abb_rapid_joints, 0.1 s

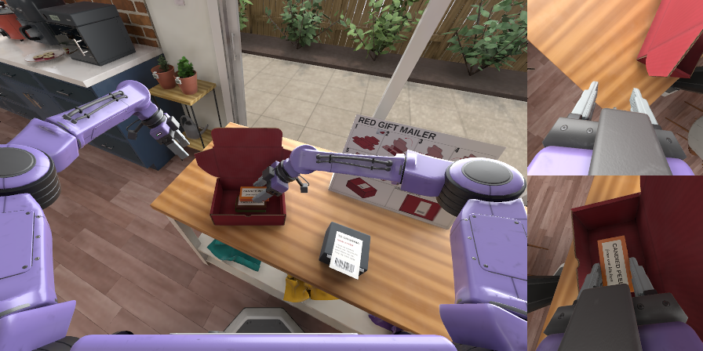R joints 96 32 68 95 -46 -45 -34, 512 21 98, 1 64 -77, 100 -1 0, 51. L joints 107 35 54 50 -12 -92 -45, 650 289 170, 1 -38 -92, -97 -21 8, 60. Torso joints 733. Base. Head 0 50. Camera 128 2 645, 64 0 -77, 0 -100 0
T_ROB_R: MoveAbsJ [95.8,32.0,68.5,94.6,-45.9,-45.0,-33.8], vmax, fine, tool0;
T_ROB_R: g_MoveTo 50.8;
T_ROB_L: MoveAbsJ [107.1,34.5,54.2,50.0,-12.2,-92.4,-44.9], vmax, fine, tool0;
T_ROB_L: g_MoveTo 60.0;
Set_torso [733.4];
Set_base [0.0,0.0,0.0];
Set_head [0.0,50.1];

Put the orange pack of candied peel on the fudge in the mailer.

T_ROB_R: MoveAbsJ [90.4,29.2,67.8,90.6,-47.3,-41.3,-38.8], vmax, fine, tool0;
T_ROB_R: g_MoveTo 48.2;
T_ROB_L: MoveAbsJ [107.2,34.6,54.2,50.2,-12.2,-92.4,-44.9], vmax, fine, tool0;
Set_base [0.2,0.0,0.0];
Set_head [0.2,50.0];
